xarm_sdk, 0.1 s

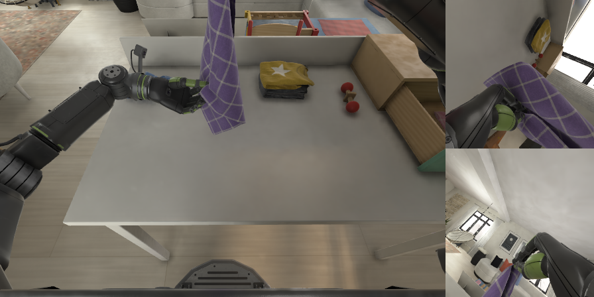R 518 -6 1330, 78 34 -53, 49 20 85, 0, tips 14 44 124, 22 49 125, 6 50 125, -13 47 122, -28 49 109. L 513 37 1062, -29 -84 46, -21 52 83, 0, tips 14 -47 122, 23 -52 126, 4 -48 126, -12 -47 122, -28 -49 109. Base. Head 0 54. Camera 103 -3 1376, 58 0 -81, 0 -100 0
right.set_servo_cartesian([517.7, -6.4, 1330.0, 121.9, -0.2, 113.2])
right.set_gripper_position(0)
right.move_thumb(14.3, 43.5, 123.9)
right.move_index(21.8, 48.9, 125.2)
right.move_middle(6.2, 50.0, 125.0)
right.move_ring(-12.7, 47.1, 121.7)
right.move_little(-28.0, 49.3, 109.5)
left.set_servo_cartesian([512.8, 36.7, 1061.8, 61.0, -19.3, -8.8])
left.set_gripper_position(0)
left.move_thumb(14.3, -47.2, 122.3)
left.move_index(22.7, -51.8, 126.2)
left.move_middle(3.8, -48.0, 126.5)
left.move_ring(-12.5, -46.8, 121.9)
left.move_little(-27.9, -49.4, 109.3)
base.move(0.0, 0.0, 0.0)
head.move(0.0, 53.9)

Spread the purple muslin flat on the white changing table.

right.set_servo_cartesian([509.6, -1.8, 1333.6, 121.7, 0.0, 113.2])
right.move_thumb(21.3, 84.6, 97.2)
right.move_index(17.4, 23.2, 110.6)
right.move_middle(4.7, 37.2, 117.8)
right.move_ring(-12.7, 47.2, 121.8)
right.move_little(-27.9, 49.3, 109.5)
left.set_servo_cartesian([507.0, 40.6, 1064.5, 60.9, -19.5, -8.8])
left.move_thumb(21.8, -83.7, 98.1)
left.move_index(17.2, -23.5, 110.8)
left.move_middle(5.7, -33.9, 118.2)
left.move_ring(-12.5, -46.7, 121.9)
base.move(-0.8, 0.4, 0.0)
